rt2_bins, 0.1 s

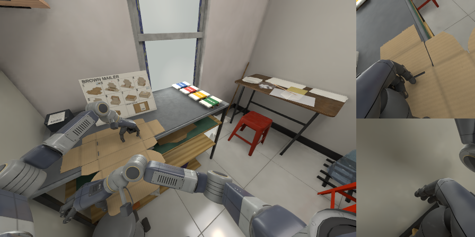R 271 287 848, -12 42 -90, -25 86 44, 92, tips 15 -7 125, 21 99 126, 4 101 126, -13 102 122, -28 101 104. L 612 210 849, -9 12 -99, -57 81 14, 43, tips 15 -8 124, 15 -88 125, 6 -44 74, -10 -40 66, -21 -39 60. Base. Camera 118 -7 1353, 78 -9 -62, -11 -99 0

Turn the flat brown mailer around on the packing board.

0 127 115 128 128 128 125 10 128 128 128 128 128 128 128 128 128 128 128 128 128 128 128 128 128 128 128 128 128 136 128 128 128 128 128 128 128 128 128 128 128 128 128 128 128 128 128 128
